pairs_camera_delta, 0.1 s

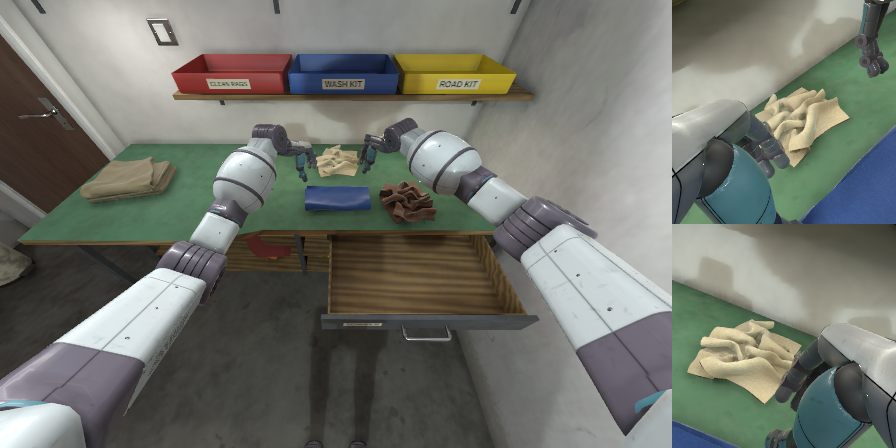R 119 -246 936, -28 58 77, -3 -80 59, 32, tips 21 32 153, 30 84 155, 6 85 154. L -114 -219 927, 16 61 77, -30 78 -55, 62, tips 21 -17 153, 30 -99 155, 6 -99 155. Base. Head 0 49. Camera 1464, 0 -66 -75

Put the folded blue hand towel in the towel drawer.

R: position x=+0 y=+0 z=+0 grip=-1 thumb thumb_x=+0 thumb_y=+0 thumb_z=+0 index index_x=+0 index_y=+0 index_z=+0 | L: position x=-1 y=+4 z=-1 rotation rx=+0.5 ry=+2.1 rz=+5.5 grip=+1 thumb thumb_x=+0 thumb_y=+0 thumb_z=+0 index index_x=+0 index_y=+0 index_z=+0 middle middle_x=+0 middle_y=+0 middle_z=+0 | base forward=+0 left=+0 turn_left=+0.0
